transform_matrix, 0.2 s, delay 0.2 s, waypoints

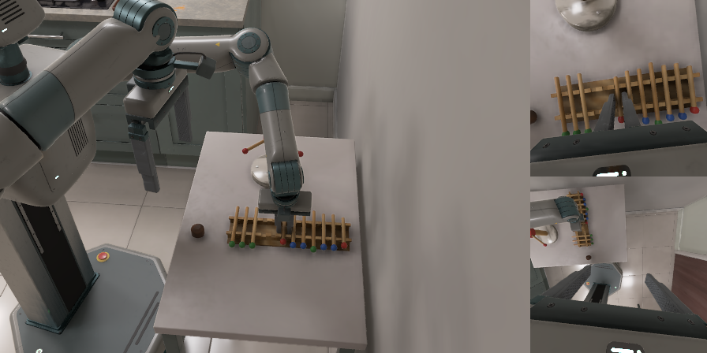R 498 -157 482, 0 0 -100, 0 -100 0, 128. L 641 126 27, -6 23 -97, 98 22 0, 16. Base. Camera 861 -749 1082, -22 69 -69, 95 30 0
right matrix: 1.000 0.000 -0.002 0.498 0.000 -1.000 0.000 -0.157 -0.002 0.000 -1.000 0.482; gripper: 0.128
left matrix: -0.213 0.975 -0.056 0.641 0.947 0.220 0.234 0.126 0.241 -0.003 -0.971 0.027; gripper: 0.016
base: 0.000 0.000 0.000

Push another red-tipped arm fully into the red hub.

right matrix: 1.000 0.000 -0.001 0.498 0.000 -1.000 0.000 -0.157 -0.001 0.000 -1.000 0.482
left matrix: -0.217 0.975 -0.047 0.642 0.946 0.222 0.235 0.126 0.240 0.006 -0.971 0.028; gripper: 0.000
